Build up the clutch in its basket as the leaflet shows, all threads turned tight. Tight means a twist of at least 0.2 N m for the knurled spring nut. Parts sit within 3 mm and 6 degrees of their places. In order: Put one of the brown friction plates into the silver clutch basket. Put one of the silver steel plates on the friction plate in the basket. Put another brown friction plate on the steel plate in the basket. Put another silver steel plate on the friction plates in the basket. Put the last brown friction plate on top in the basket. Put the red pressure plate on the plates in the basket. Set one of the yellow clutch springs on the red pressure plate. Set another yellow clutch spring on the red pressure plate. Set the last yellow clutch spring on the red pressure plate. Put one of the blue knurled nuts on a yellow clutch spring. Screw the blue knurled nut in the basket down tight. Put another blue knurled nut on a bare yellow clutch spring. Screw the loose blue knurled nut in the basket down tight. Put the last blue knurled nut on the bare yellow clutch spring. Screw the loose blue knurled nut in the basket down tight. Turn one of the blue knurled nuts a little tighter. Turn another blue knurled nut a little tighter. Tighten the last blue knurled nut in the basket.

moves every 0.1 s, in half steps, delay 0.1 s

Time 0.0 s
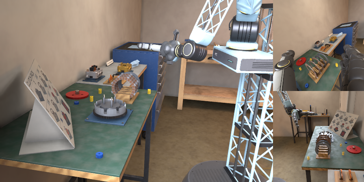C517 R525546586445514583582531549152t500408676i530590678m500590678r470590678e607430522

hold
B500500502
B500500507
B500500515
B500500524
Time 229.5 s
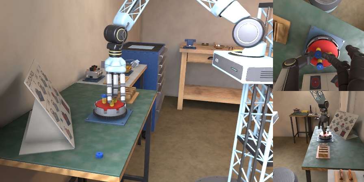C517 R475592549499600500498500400020t500476676i530595676m500519677r470598676e540438595

R499500499500602500500e502478453
R499498499500600500500
R499498499500570500500
R499498499500530500500
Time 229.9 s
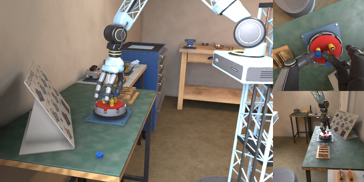C517 R475592549500600500433500426020t500475676i530595676m500519677r470598676e540434586

hold
hold
R501500499500486500500t500506498m500494498
R501500499500470500500t500501500m500499500
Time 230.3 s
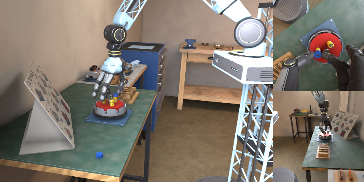C517 R475592549500600500429500430020t500475676i530595676m500518677r470598676e540434586

R500500500500440500500t500499500m500501500
R500500500500412500500
R501500501500400500500t500499500m500501500
R503500500501398499500m500501500
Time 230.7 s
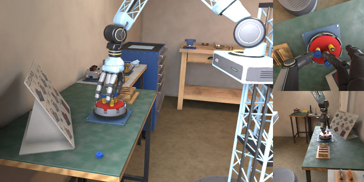C517 R475592548500600500469500405024t500473676i530595676m500520677r470598676e540437594

R501500499501400499500t500499500m500502500
R500502500500400500500
R500502503500402500500m500501500e499534555
R501500501500402500500i500508496m500502500r500508496
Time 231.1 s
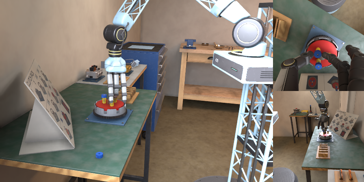C517 R475592548500600500540500408027t500472676i530595676m500522677r470598676e540444604

R501500501500404500500t500501499i500519490m500502500r500515491
R503500500500406500500i500520488m500502500r500518488
R501500501500408500500i500517489r500514490
R500500500500408500500i500511491m500501500r500510492
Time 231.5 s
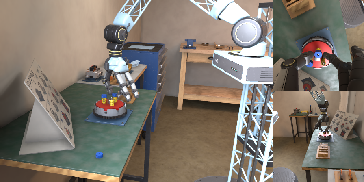C517 R476592549500600500589500455028t500473676i530613666m500524677r470614666e540450613

R499500501501410499500i500507494r500508494
R499500501501410499500i500503497m500501501r500506495
R500500500500410500500i500505496e499536537
R501502501500410500500
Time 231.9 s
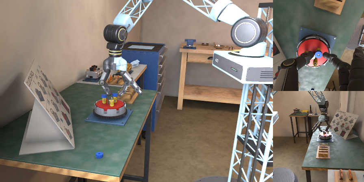C517 R475592549500600500598500519029t500473675i530619662m500525678r470623658e540457620

R501502501500412500500i500505496r500501499
R500500500500412500500
R500500500500412500500
R499500501500412500500
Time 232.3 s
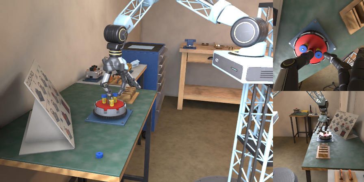C517 R475592549500600500568500574029t500473675i530623658m500525678r470623658e540463626

R500500500500412500500i500502498r500502498e500534524
R500500500500412500500
R500500500501412499500
R499500499500412500500i500503497
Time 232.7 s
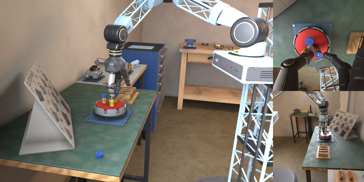C517 R475592550500600500510500599029t500473675i530623659m500525678r470623659e540469630

R499500499500414500500
R500500500500414500500e501528517
R499500501500412500500
R500502500501412499500
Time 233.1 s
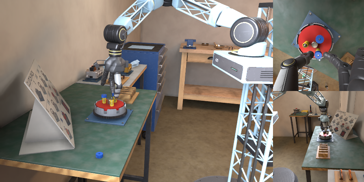C517 R475592549500600500450500586029t500473675i530622659m500525678r470623659e540475634

R499498499501412499500
R500500497500412500500t500500501e499526513
R500500500500412500500
R501500501500412500500
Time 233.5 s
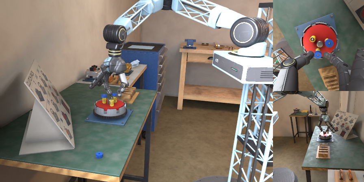C517 R475592549500600500408500539029t500473676i530622659m500525678r470623659e540480636

R501500499500412500500e499524510
R500502497500414500500
R500500500501414499500
R501500499501414499500e499520507
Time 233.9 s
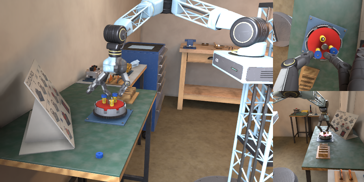C517 R475592549500600500402500478028t500473676i530622659m500524678r470623659e540484638

R500500497501434501500m500502500
R500500500500466500500m500501500
hold
R499500499500500500500
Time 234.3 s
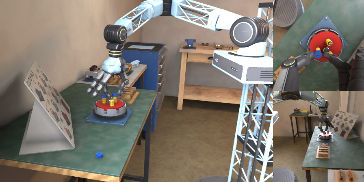C517 R475592549500600500418500443029t500473676i530622659m500525678r470623659e540486639

hold
hold
R500500500500512500500t500501500i500502498m500496500r500502498
R500500500500528500500t500503499m500497499
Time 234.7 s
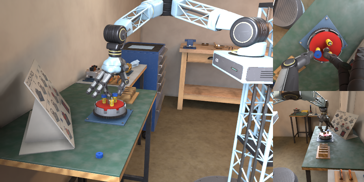C517 R475592549500600500416500445029t500473676i530622659m500524678r470623659e540486639

R500500500500552500500t500506498i500501499m500494498r500500499
R500500500500572500500t500509497i500497502m500490496r500497503
R500500500500582500500t500509497i500493505m500489496r500493505e500486494
R500500500499586501500t500509497i500492506r500493506
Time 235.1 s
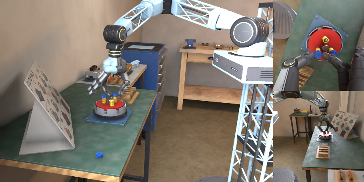C517 R475592549500600500401500488021t500475676i530615665m500519676r470617663e539483637

R500498500499588501500i500495503r500492506
R500498500499588501500i500499501r500492505
R500500500500588500500i500501499r500493505
R500498500500588500500r500495503e501480490
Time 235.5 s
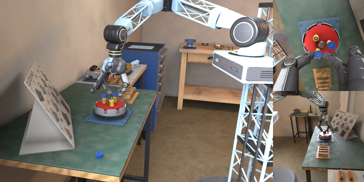C517 R475592549500600500413500549020t500476675i530607671m500519676r470608670e540478635

R500498500500588500500i500501499r500495503
R500500500499588501500r500499501
R500498500499588501500r500498501
R500498500499588501500
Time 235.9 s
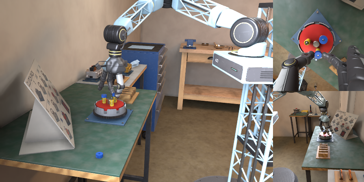C517 R475592549500600500459500591020t500476675i530603673m500520676r470605672e540473633

R499500499500588500500r500500499
R500498500500588500500m500490497r500499500e499478486
R500498500500588500500r500497501
R500500500499588501500r500494503
